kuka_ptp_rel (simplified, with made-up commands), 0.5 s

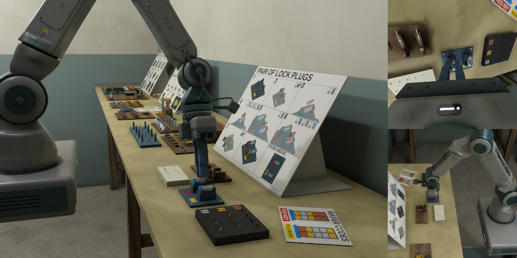R joints -9 26 -25 125 -13 27 -3, 451 -154 48, 0 -30 -95, 1 -95 30, 12. Torso joints 503. Camera 205 -948 331, 27 94 -22, 96 -27 0

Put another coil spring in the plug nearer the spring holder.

GRIP(8.8)
